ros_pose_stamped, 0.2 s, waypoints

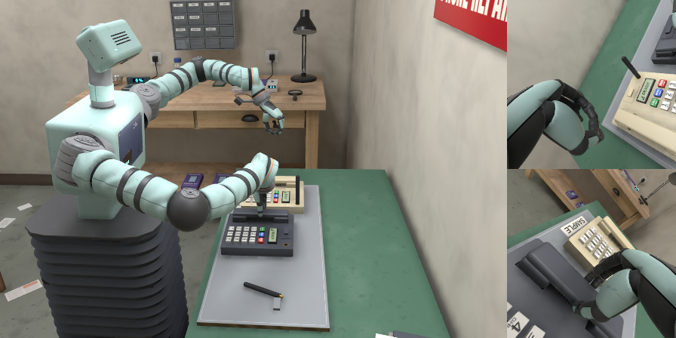R 467 1 71, -1 -3 -100, -2 100 -3, 30, tips 13 17 104, 17 60 105, 4 60 105. L 496 254 214, 0 0 -100, -91 42 0, 0, tips 14 -34 90, 17 -43 91, 6 -37 57. Base. Camera 578 -1141 756, -10 90 -43, 99 10 -3
right_pose: {position: {x: 0.4668, y: 0.0010, z: 0.0707}, orientation: {x: 0.011, y: -1.000, z: 0.014, w: 0.005}}
right_gripper: {position: 0.0301}
right_thumb: {thumb_x: 0.0127, thumb_y: 0.0172, thumb_z: 0.1042}
right_index: {index_x: 0.0172, index_y: 0.0598, index_z: 0.1050}
right_middle: {middle_x: 0.0036, middle_y: 0.0601, middle_z: 0.1047}
left_pose: {position: {x: 0.4958, y: 0.2537, z: 0.2137}, orientation: {x: 0.537, y: -0.844, z: 0.001, w: 0.001}}
left_gripper: {position: 0.0000}
left_thumb: {thumb_x: 0.0144, thumb_y: -0.0337, thumb_z: 0.0900}
left_index: {index_x: 0.0170, index_y: -0.0428, index_z: 0.0913}
left_middle: {middle_x: 0.0056, middle_y: -0.0368, middle_z: 0.0567}
base: {forward: 0.0000, left: 0.0000, turn_left: 0.000}

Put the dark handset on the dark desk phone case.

right_pose: {position: {x: 0.4668, y: 0.0010, z: 0.0703}, orientation: {x: 0.011, y: -1.000, z: 0.014, w: 0.005}}
right_gripper: {position: 0.0166}
right_thumb: {thumb_x: 0.0127, thumb_y: 0.0202, thumb_z: 0.1037}
right_index: {index_x: 0.0172, index_y: 0.0579, index_z: 0.1045}
right_middle: {middle_x: 0.0035, middle_y: 0.0597, middle_z: 0.1042}
left_pose: {position: {x: 0.4959, y: 0.2536, z: 0.2137}, orientation: {x: 0.537, y: -0.844, z: 0.001, w: 0.000}}
left_thumb: {thumb_x: 0.0154, thumb_y: -0.0356, thumb_z: 0.0891}
left_index: {index_x: 0.0170, index_y: -0.0410, index_z: 0.0900}
left_middle: {middle_x: 0.0055, middle_y: -0.0368, middle_z: 0.0568}
base: {forward: 0.0002, left: 0.0001, turn_left: 0.000}
